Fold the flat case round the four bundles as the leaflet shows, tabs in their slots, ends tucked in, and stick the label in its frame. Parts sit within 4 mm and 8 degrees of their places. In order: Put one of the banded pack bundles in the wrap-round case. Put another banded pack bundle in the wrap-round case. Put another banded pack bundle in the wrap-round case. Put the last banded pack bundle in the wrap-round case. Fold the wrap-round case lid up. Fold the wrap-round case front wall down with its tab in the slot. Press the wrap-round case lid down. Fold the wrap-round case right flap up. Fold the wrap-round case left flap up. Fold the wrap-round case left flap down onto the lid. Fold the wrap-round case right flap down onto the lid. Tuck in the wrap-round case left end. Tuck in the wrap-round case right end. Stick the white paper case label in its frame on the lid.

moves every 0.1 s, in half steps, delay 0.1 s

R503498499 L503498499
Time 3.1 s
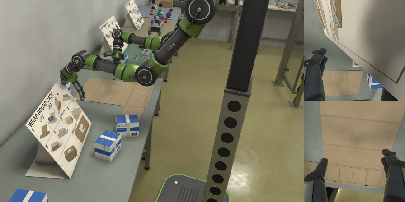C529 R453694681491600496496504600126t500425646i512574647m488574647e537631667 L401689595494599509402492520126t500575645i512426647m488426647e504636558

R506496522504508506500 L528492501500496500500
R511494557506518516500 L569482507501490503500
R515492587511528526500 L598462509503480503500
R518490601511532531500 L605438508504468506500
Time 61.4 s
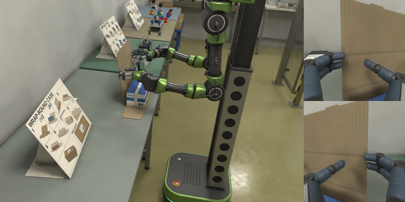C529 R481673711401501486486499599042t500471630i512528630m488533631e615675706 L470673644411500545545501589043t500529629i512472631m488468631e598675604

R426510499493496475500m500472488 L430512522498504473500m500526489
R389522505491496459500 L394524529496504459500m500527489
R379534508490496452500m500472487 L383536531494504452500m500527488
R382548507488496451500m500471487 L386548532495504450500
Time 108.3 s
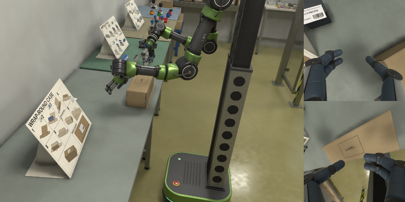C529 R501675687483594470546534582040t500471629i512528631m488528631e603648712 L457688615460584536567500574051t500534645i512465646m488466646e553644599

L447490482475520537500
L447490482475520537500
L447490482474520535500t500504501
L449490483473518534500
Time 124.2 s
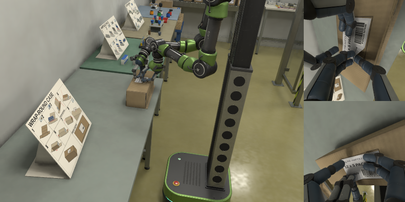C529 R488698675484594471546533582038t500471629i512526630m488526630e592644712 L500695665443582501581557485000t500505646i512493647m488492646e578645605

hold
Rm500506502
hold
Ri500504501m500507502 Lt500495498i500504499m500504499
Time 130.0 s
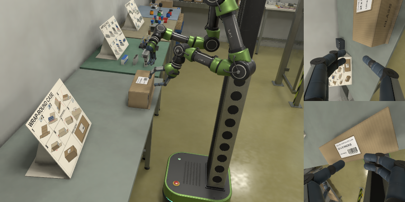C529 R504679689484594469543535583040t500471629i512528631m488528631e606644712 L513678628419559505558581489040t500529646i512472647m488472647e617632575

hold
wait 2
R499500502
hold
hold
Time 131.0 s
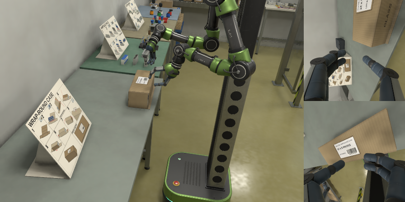C529 R504679689485594470543534584040t500471629i512528631m488528631e605644712 L513678628419559505558581489040t500529646i512472647m488472647e617632575

hold
hold
hold
hold
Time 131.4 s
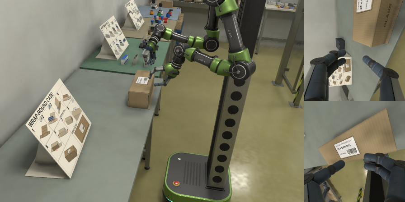C529 R504679689485594470543534584040t500471629i512528631m488528631e605644712 L513678628419559505558581489040t500529646i512472647m488472647e617632575

done
